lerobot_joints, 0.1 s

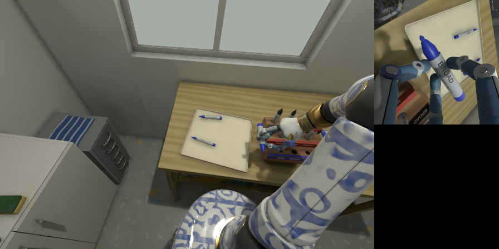R joints 32 23 -3 112 32 66 -85, 422 -98 174, 4 54 -84, 84 43 32, 23, tips 0 -18 146, 22 12 147, -14 6 145. Torso joints 534. Base. Camera 14 161 751, 61 8 -79, 13 -99 0
{"j1.pos": 31.7, "j2.pos": 23.4, "j3.pos": -2.5, "j4.pos": 111.7, "j5.pos": 32.2, "j6.pos": 66.3, "j7.pos": -84.9, "grip.pos": 16, "thumb_x.pos": 0.0, "thumb_y.pos": -18.4, "thumb_z.pos": 145.6, "index_x.pos": 21.6, "index_y.pos": 12.4, "index_z.pos": 146.6, "middle_x.pos": -13.7, "middle_y.pos": 5.6, "middle_z.pos": 145.2, "t1.pos": 533.7, "forward.pos": 0.0, "left.pos": 0.0, "turn_left.pos": 0.0}

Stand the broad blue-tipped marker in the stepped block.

{"j1.pos": 33.7, "j2.pos": 26.9, "j3.pos": -3.8, "j4.pos": 108.5, "j5.pos": 34.4, "j6.pos": 71.0, "j7.pos": -80.0, "grip.pos": 6, "thumb_x.pos": 0.0, "thumb_y.pos": -16.0, "thumb_z.pos": 144.8, "index_x.pos": 14.1, "index_y.pos": 8.3, "index_z.pos": 143.9, "middle_x.pos": -8.7, "middle_y.pos": 5.0, "middle_z.pos": 143.2, "t1.pos": 533.6, "forward.pos": -0.1, "left.pos": 0.1, "turn_left.pos": 0.0}
